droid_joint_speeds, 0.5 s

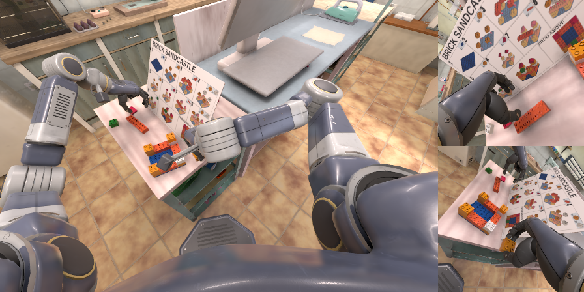R joints 16 83 -83 125 51 -97 83, 352 18 966, 0 0 -100, 94 35 0, 25, tips 14 26 124, 24 66 125, 8 67 125, -10 42 56, -22 41 51. L joints 40 69 -52 67 72 -81 -44, 619 244 957, 10 10 -99, -56 83 2, 49, tips 15 -15 124, 24 -78 125, 7 -79 125, -10 -40 66, -22 -39 60. Torso joints 541. Base. Camera 103 -11 1388, 53 -9 -84, -17 -99 0

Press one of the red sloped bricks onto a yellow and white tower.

[-0.48, -0.07, -0.14, -0.61, -0.20, 0.10, 0.10, 0.89, 0.000, 0.000, 0.000, 0.000, 0.000, 0.000, 0.000, 0.000, 0.000, 0.000, 0.000, 0.000, 0.000, 0.000, 0.000, -0.20, 0.15, 0.06, -0.79, -0.09, 0.41, -0.30, 0.49, 0.000, 0.000, 0.000, 0.000, 0.000, 0.000, 0.000, 0.000, 0.000, 0.000, 0.000, 0.000, 0.000, 0.000, 0.000, 0.002, 0.000, 0.000, 0.000]
